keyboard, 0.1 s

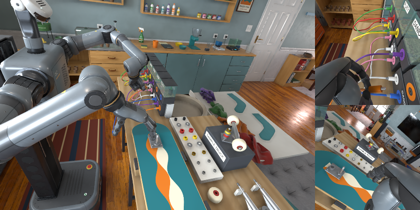R -34 395 407, 0 100 -1, 98 0 21, 96, tips 17 -13 122, 29 106 123, 6 107 125, -18 107 121. L -31 516 902, 59 81 1, 57 -41 -71, 0, tips 16 -35 107, 24 -52 109, 6 -45 64, -14 -42 56. Base. Camera 1570, 7 56 82, 99 -12 0

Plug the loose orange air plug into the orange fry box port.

L> d6 f7 w2
